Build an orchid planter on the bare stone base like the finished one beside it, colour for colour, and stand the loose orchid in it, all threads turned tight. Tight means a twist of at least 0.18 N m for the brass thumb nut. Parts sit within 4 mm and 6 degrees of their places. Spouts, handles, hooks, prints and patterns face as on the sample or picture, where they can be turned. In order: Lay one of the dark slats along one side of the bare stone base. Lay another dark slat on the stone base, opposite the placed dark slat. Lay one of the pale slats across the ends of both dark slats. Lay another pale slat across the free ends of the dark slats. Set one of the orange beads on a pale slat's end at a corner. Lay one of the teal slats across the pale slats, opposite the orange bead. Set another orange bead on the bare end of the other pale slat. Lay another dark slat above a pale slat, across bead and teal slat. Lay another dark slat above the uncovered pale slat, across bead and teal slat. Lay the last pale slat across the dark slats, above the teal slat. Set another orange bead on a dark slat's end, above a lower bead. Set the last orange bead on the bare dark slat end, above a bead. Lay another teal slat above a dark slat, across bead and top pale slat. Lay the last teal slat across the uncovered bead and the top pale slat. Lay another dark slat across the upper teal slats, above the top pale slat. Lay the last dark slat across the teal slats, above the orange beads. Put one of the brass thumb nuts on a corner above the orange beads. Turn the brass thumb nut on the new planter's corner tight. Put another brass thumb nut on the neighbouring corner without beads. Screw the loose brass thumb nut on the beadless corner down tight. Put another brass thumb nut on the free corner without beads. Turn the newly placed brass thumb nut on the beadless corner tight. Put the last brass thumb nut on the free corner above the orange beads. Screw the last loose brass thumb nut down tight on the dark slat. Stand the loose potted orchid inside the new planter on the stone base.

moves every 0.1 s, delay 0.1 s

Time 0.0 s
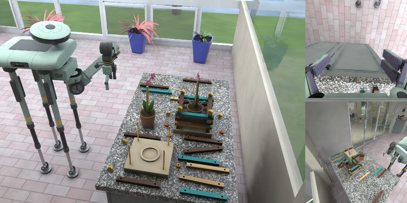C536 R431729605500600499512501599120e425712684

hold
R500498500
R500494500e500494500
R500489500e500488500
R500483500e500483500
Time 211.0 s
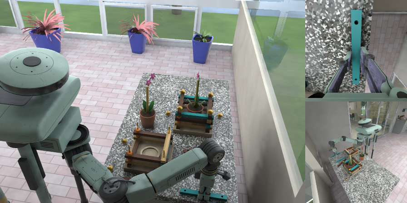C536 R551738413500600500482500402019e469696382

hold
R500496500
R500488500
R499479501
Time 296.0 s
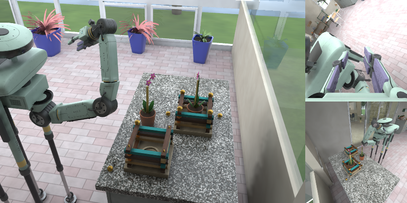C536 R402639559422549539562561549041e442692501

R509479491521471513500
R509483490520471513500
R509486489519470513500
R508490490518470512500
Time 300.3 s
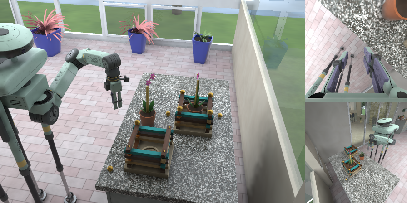C536 R449713534500600500550500413041e388680595

R498507503500498500500
R495515507500496500500
R491521512500495500500
R490525515500493500500
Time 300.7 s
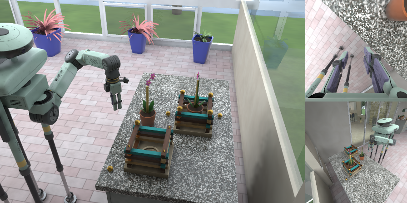C536 R448716535500600500552500415041e386681596

R492522512500494500500
R494515508500496500500
R496508504
hold
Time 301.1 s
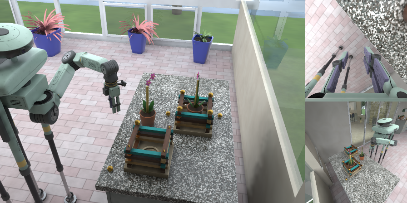C536 R445726541500600500559500420041e380686600

hold
hold
B502501500
B508505500
B516512500
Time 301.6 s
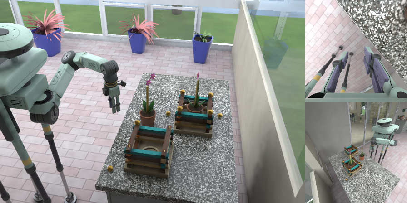C536 R445725541500600500560500420041e380686600

B524519500
B531525500
B538531500
B544534500
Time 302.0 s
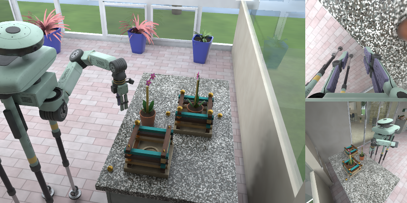C536 R455725547500600500559500420041e390686606

B548537501
B551540501
B551541500
B552541500
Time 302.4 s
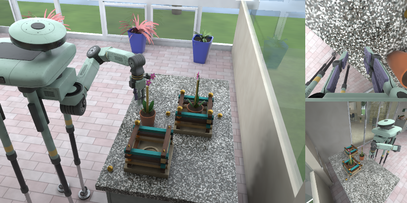C536 R478726559500600500560500420041e413686618

B551539500
B550539500
B545535500
B539531501
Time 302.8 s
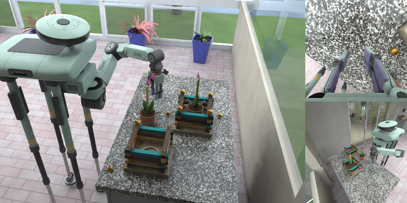C536 R505726574500600500560500420041e437686632

B533526501
B526521500
B520516500
B511509500
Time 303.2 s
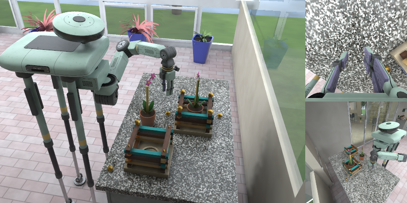C536 R519726582500600500560500420041e454686641

hold
hold
hold
hold
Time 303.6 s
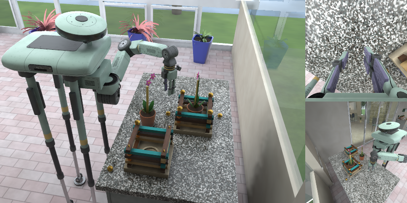C536 R522725584500600500560500420041e457686643

hold
hold
R499500494500499500500
R499500486500498500500
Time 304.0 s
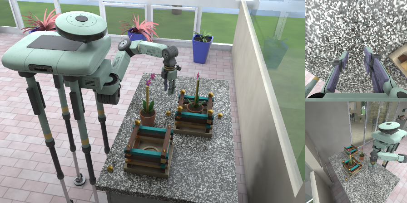C536 R522726584500600500560500420041e457686643

R498500477500496500500
R497501470500495500500
R497501462500494500500e525495490
R496500456499493499500e531501490
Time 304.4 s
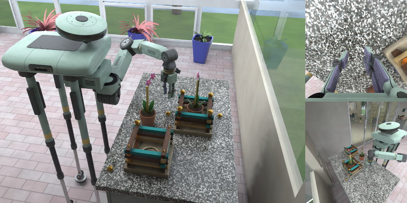C536 R521726575500600500564500423041e461682640

R497501455496493496500e523498490
R498501455494493494500e521502492
R499500461495494495500e524507493
R500500469496495497500e522504491
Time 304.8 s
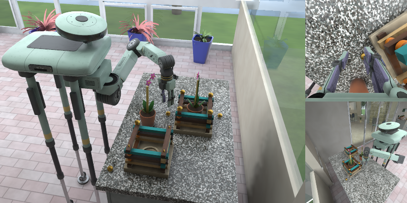C536 R519726554506600495572492431041e472682636

R501500478498496499500e517501492
R500500486e514503494
R500500493499499500500e508504497
hold
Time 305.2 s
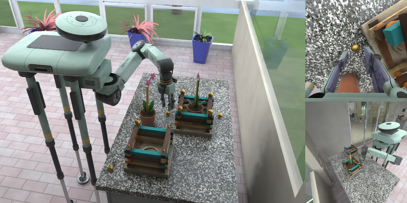C536 R519726545508599494575490435041e480683632

R500500500
hold
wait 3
R500500501
hold
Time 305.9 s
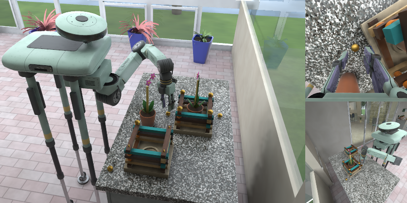C536 R519726545508599493575489435041e481683632

hold
hold
R500509502
R501519503
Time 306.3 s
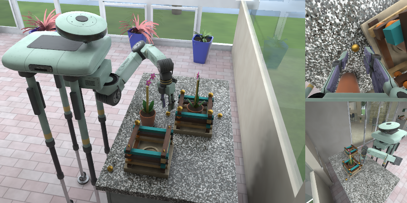C536 R519726545508599493575489435041e481684632

R501523503
R501520502
R501515501
R500510500
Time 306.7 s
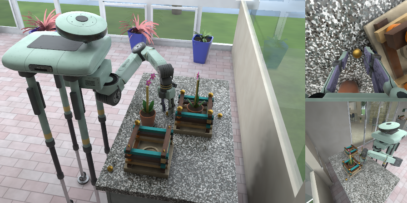C536 R519735547508599493575489435041e480687634

R500505500
R500502500
hold
hold
R500500500500500500460
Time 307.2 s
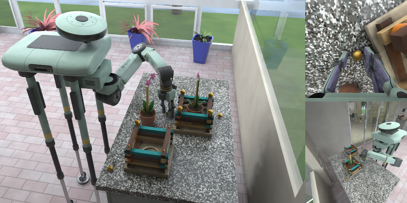C536 R519737547508599493575489435041e481688634

hold
hold
hold
hold
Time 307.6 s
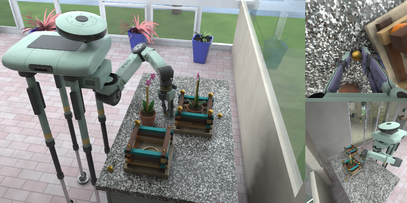C536 R519737547508599493575489435024e481688634

hold
hold
hold
R500496500
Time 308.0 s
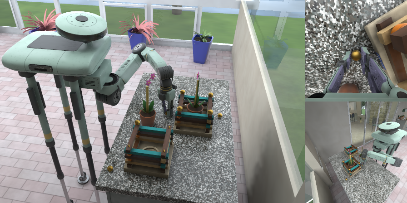C536 R519737547508599493575489435024e481688634

R500489500
R499479500
R498470501500499500500
R497461502500497500500e496485495
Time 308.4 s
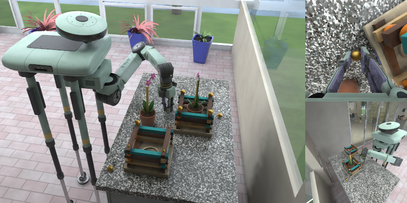C536 R519731547508599493575489435023e480686633

R497453502500494501500e495481493
R499452500500492501500
R502456496500492501500
R506464490500493501500e509483484
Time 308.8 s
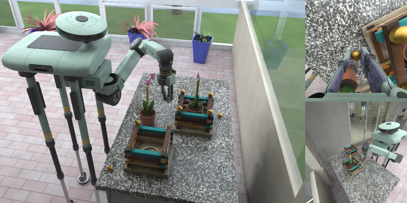C536 R518712547508599493581490443023e477678631

R509471483499493500500e522492481
R511479474501494502500e528490473
R510483464504495505500e538488460
R506488456505496506500e538488453
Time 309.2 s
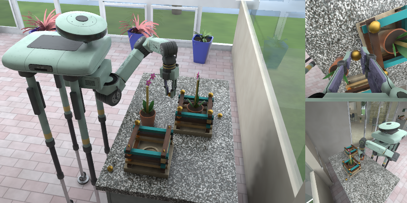C536 R521701540507600494586491450023e485672621

R503491451504497504500e537494452
R499494449502498502500e530494454
R496497448e520491458
R495499448499499500500e517492459
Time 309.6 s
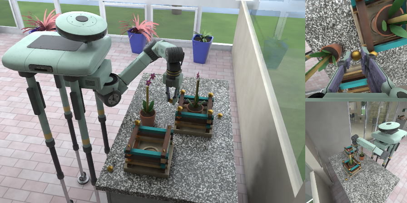C536 R522696517500600501589501454023e499668600

R494501450e517498459
R494502448499499499500e518501456
R494503449e515502455
R494503452499499500500e511502457
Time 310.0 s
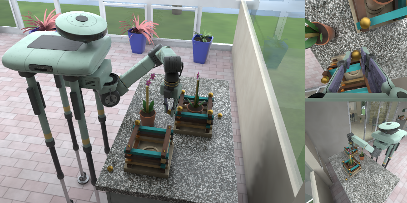C536 R518697495500600501589500455023e506666581

R494504458499499500500e508503462
R496503465e505502468
R497502476e502501479
R498501486499499500500e501501487
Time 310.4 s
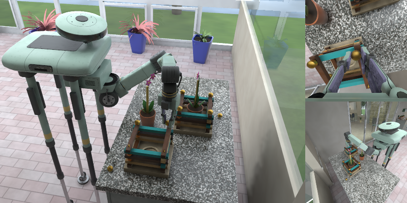C536 R516698479500600501590500456023e509667564

R500501494
hold
R500500500
hold
hold
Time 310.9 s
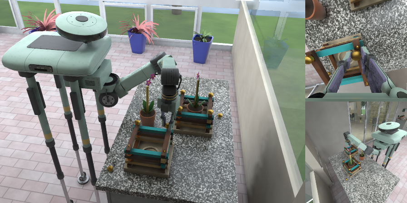C536 R515698475500600500590500457023e509667560

hold
R503500504
R505500508
R505501508
R504502506
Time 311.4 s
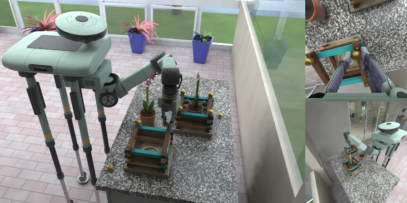C536 R516698477500600500590500457023e510667562

R502503503
R500505501
R500505500
R500505500
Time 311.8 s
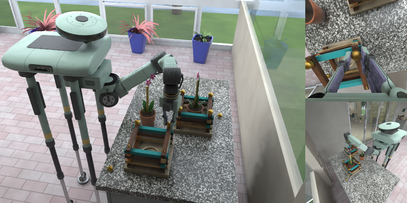C536 R517700478500600500590500457023e510668563

R500505500
R500503500
R499502500
R499502500501504501500
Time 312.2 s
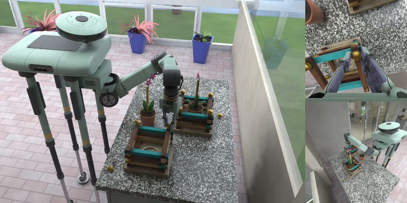C536 R517701478501600500590499457023e510669564

R499502500500523500500
R499502500500543500500
R499502500501552501500
R499502500500555501500e513522493
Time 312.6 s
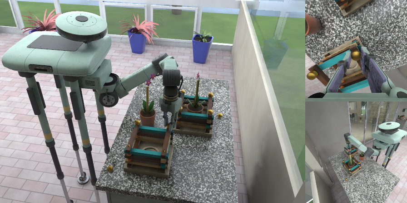C536 R517701478501600500579499438023e512671563

R499502500500555500500
R499502500501556500500
R499502501501555501500e504508498
R499502501501554501500e501502500
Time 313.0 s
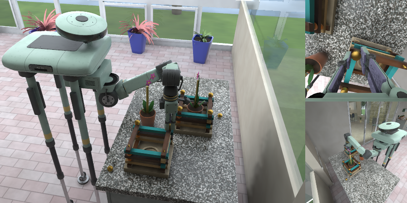C536 R517702478501600500509499400023e517679560

R499502501501554500500e500500501
R499502501501555500500e501503499
R499502501501556500500e500501500
R499502501501556500500e501502499
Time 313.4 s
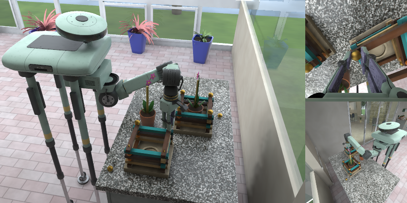C536 R517702478500600499435500424023e517680560

R500502501501556500500e500500500
R500502500501556500500e501501499
R500502500501556500500e500500500
R500502500500556500500e501502500
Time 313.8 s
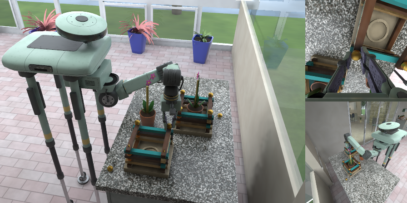C536 R518702478500600499400500504023e517680560

R500502500500556500500e500500501
R500502500500556500500e501502498
R500502500500555500500e500500500
R500502500500555500500e500501500
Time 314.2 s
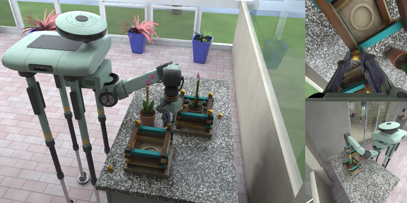C536 R518702478499600500434500576023e517680560

R500502500500555500500e500500501
R500502500500556500500e501502500
R499502500500556500500e500500501
R499502500500555500500e501502500
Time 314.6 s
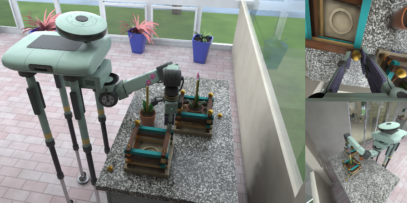C536 R518702478499600500499500600023e517680559

R499502500500556500500e500501501
R499502500500556500500
R499502500500555500500e503508498
R499502500500551500500e502504500
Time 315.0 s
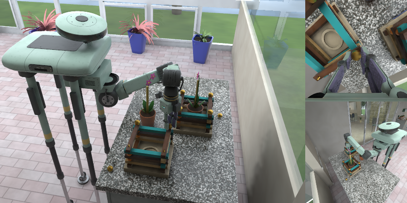C536 R518702478500600501579500562023e518681559

R499502500500532500500
R499502500500514500500
hold
hold
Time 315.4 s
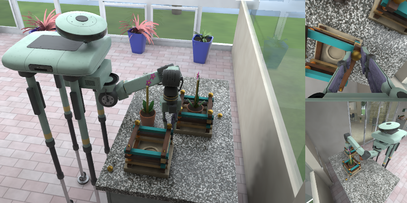C536 R518702478500600500598500518023e518682558

R499502500500495500510
R499502500500487500507
R499502500500471500500
R500500501500455500500e492484509
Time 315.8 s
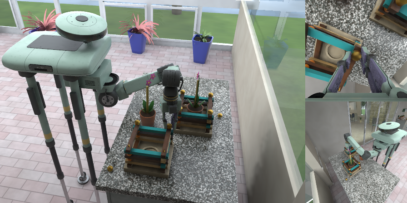C536 R517702478500600501597500526027e518682558

R500499501499447500500
R501499500499444500500
R501500500500444500500
R500500500500445500500e495491503
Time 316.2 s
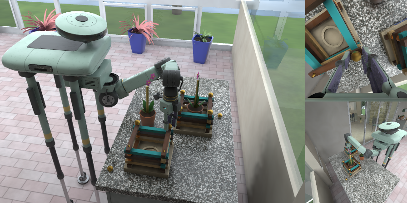C536 R517702478500600500554500584030e514675562

R500500500500446500500e498497502
R501500500500446500500e500500501
R500500500500444500500e498498502
R500500500500445500500e499499502
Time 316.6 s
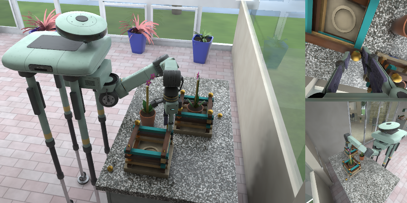C536 R518702478500600500476500597030e513672563

R500500500500445500500e501502501
R500500500500444500500e500500501
R500501500500445500500e501502501
R500500500500446500500e500500501
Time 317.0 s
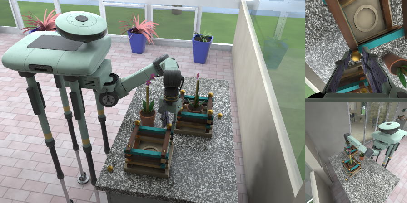C536 R518702478499600500412500548030e512672563

R500500500500444500500e500500501
R500500500500445499500e500501500
R500500500500444500500e500500501
R500500500500444500500e501501500
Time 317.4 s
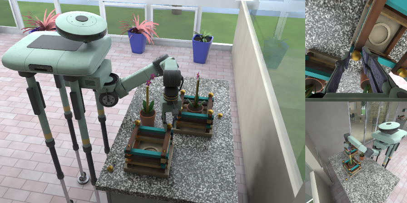C536 R518702478500600500405500470030e513672563

R500500500500446500500e500500500
R499500500500445500500e500501500
R500500500500445500500e501501499
R500500500500446500500e500499500
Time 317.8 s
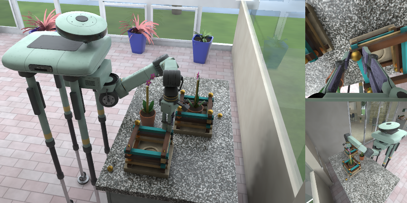C536 R517702478500600500458500409030e513672563

R500500500500445500500e501501499
R500500500500445500500e498497500
R500500500500445500500e499499500
R500500500500444500500e496495501
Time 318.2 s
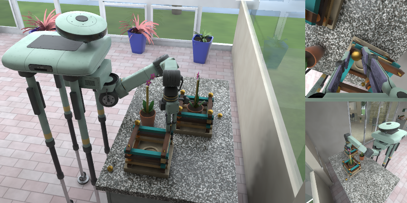C536 R517702478500600500537500407030e513672563

R499500500500445500500
R500500500500448500500e490485503
R500499500500467500500
hold
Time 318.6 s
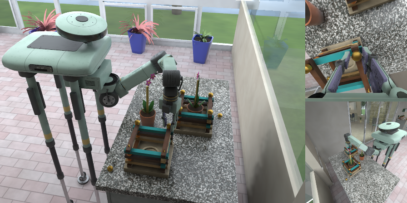C536 R517702478500600500592500461030e510667564

hold
hold
R500500500500505500491
R500500500500513500500
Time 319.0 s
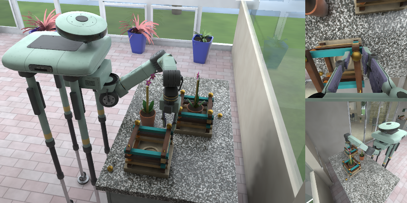C536 R517702478500600500596500472030e509667565

R500500500500530500500e509513497
R500500500500546500500
R499500500500553500500
R499500500500555500500
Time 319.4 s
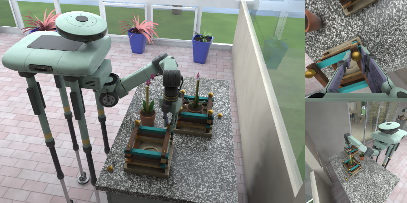C536 R518702478500600500576500435024e512671563

R499500500500556500497e512521493
R499500500500555500500
R499500500500555500500e504508497
R499500500500556501500
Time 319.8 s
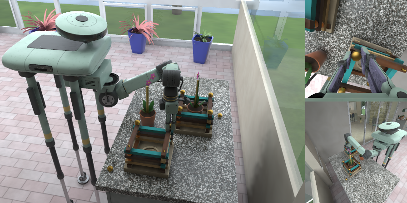C536 R518702478501600500505500400024e517679560

R499500500500555501500e500500501
R499500500500556501500
R499500500500555500500e499499501
R499500500500556500500
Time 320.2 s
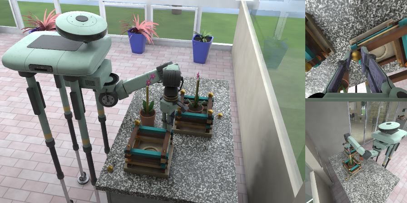C536 R518702478500600500430500429024e517681560

R499500500500555500500e500499501
R499500500500556501500e499498502
R499500500500555501500e498497502
R499500500500556500500e500501499
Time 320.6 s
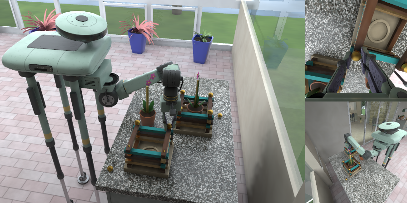C536 R518702478500600500400500503024e517680560

R499500500500556500500e500500500
R499500500501556500500e501502498
R500500500501555500500e500500499
R500500500501555501500e501501499
